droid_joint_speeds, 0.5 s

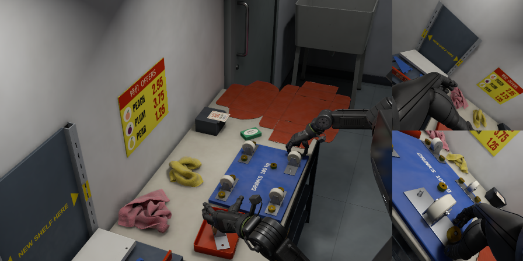R joints -50 42 40 101 66 -42 -15, 274 -553 40, -1 0 -100, 99 -16 -1, 42, tips 12 12 104, 20 67 106, 5 67 105, -8 34 55, -18 32 49. L joints 36 29 -10 107 69 -66 73, 576 124 384, 6 -97 -22, -97 -11 22, 81, tips 13 10 103, 18 -89 104, 3 -89 105, -11 -90 102, -24 -88 86. Torso joints 790. Base. Camera 552 1045 1249, 8 -82 -56, -100 -7 -4

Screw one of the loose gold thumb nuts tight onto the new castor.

[0.02, -0.02, 0.01, -0.01, 0.05, -0.03, -0.10, 0.53, 0.000, 0.007, 0.000, 0.000, -0.006, 0.000, 0.000, -0.006, 0.000, 0.000, 0.000, 0.000, 0.000, 0.000, 0.000, 0.00, 0.00, 0.00, 0.00, 0.00, 0.00, 0.00, 0.00, 0.000, 0.000, 0.000, 0.000, 0.000, 0.000, 0.000, 0.000, 0.000, 0.000, 0.000, 0.000, 0.000, 0.000, 0.000, 0.000, 0.000, 0.000, 0.000]
